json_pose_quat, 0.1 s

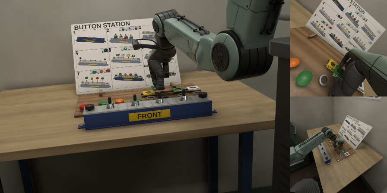R 669 97 33, 0 0 -100, 100 -5 0, 24, tips 22 26 129, 22 86 131, 8 53 77, -13 51 68. Base. Camera -371 326 331, 94 -16 -29, -19 -98 -7
{"arm": {"position": [0.669, 0.097, 0.033], "rotation": [0.000, 0.725, 0.689, 0.000], "gripper": 0.024, "thumb": [0.022, 0.026, 0.129], "index": [0.022, 0.086, 0.131], "middle": [0.008, 0.053, 0.077], "ring": [-0.013, 0.051, 0.068]}, "base": [0.000, 0.000, 0.000]}

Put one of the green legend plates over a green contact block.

{"arm": {"position": [0.635, 0.132, 0.045], "rotation": [-0.001, 0.724, 0.689, -0.002], "gripper": 0.009, "thumb": [0.022, 0.033, 0.127], "index": [0.023, 0.079, 0.129], "middle": [0.008, 0.053, 0.076]}}
